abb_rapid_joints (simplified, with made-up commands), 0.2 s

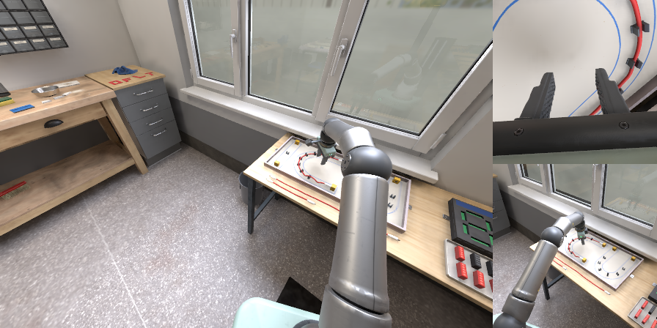R joints 7 56 10 55 -15 55 -107, 781 -45 66, 25 -8 -96, 90 37 21, 44. Torso joints 350. Base. Camera 14 169 658, 72 17 -67, 23 -97 0
MoveAbsJ [6.7,56.0,9.8,55.1,-14.6,55.2,-106.9], v10, fine, tool0;
g_MoveTo 44.4;
Set_torso [350.1];
Set_base [0.0,0.0,0.0];

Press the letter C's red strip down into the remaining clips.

MoveAbsJ [5.0,52.1,6.7,61.0,-8.7,59.3,-86.3], v300, fine, tool0;
Set_base [-0.1,0.0,0.0];
